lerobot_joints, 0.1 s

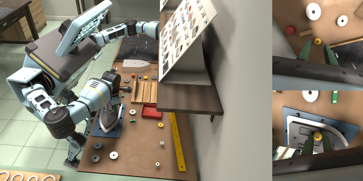R joints 135 31 -89 115 -81 92 39, 446 -98 62, 0 0 -100, 70 -71 0, 23. L joints 138 63 -98 75 95 -94 90, 569 503 60, 0 -1 -100, -98 20 0, 36. Torso joints 255. Base. Camera 865 -768 862, -31 70 -65, 92 39 -1
{"right_j1.pos": 134.6, "right_j2.pos": 31.5, "right_j3.pos": -89.0, "right_j4.pos": 115.5, "right_j5.pos": -81.1, "right_j6.pos": 91.8, "right_j7.pos": 39.4, "right_grip.pos": 21, "left_j1.pos": 138.0, "left_j2.pos": 63.2, "left_j3.pos": -97.8, "left_j4.pos": 74.6, "left_j5.pos": 95.1, "left_j6.pos": -93.9, "left_j7.pos": 89.6, "left_grip.pos": 33, "t1.pos": 255.2, "forward.pos": 0.0, "left.pos": 0.0, "turn_left.pos": 0.0}

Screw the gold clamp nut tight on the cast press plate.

{"right_j1.pos": 134.8, "right_j2.pos": 31.5, "right_j3.pos": -89.2, "right_j4.pos": 115.5, "right_j5.pos": -81.0, "right_j6.pos": 91.7, "right_j7.pos": 53.6, "right_grip.pos": 33, "left_j1.pos": 138.0, "left_j2.pos": 63.2, "left_j3.pos": -97.8, "left_j4.pos": 74.6, "left_j5.pos": 95.1, "left_j6.pos": -93.9, "left_j7.pos": 89.6, "left_grip.pos": 33, "t1.pos": 255.2, "forward.pos": 0.0, "left.pos": 0.1, "turn_left.pos": 0.0}
